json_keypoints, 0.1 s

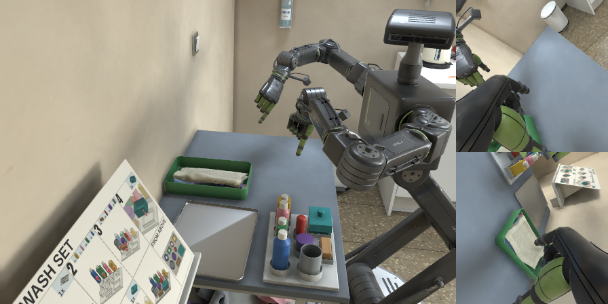R 433 -233 203, 44 -10 -89, 23 97 0, 72, tips 15 -12 123, 15 105 124, 6 44 74, -10 40 66, -21 39 60. L 344 17 203, 20 -4 -98, 23 97 1, 72, tips 15 12 123, 15 -105 124, 6 -44 75, -10 -40 66, -21 -39 60. Base. Camera 642 1207 818, -5 -88 -47, -100 5 1
{"right": {"points": [380.8, -220.0, 309.9, 422.5, -277.1, 202.7, 443.7, -187.9, 202.6], "thumb": [15.0, -12.2, 123.0], "index": [15.4, 105.4, 123.8], "middle": [5.7, 43.7, 74.1], "ring": [-9.8, 40.1, 65.9], "little": [-20.8, 39.2, 59.7]}, "left": {"points": [320.0, 21.2, 320.8, 354.6, 61.4, 203.8, 333.2, -27.7, 202.8], "thumb": [14.9, 12.2, 122.6], "index": [15.3, -105.3, 123.9], "middle": [6.2, -43.6, 74.5], "ring": [-9.8, -40.2, 66.0], "little": [-21.0, -39.3, 59.6]}, "base": [0.0, 0.0, 0.000]}

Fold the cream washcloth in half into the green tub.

{"done": true}
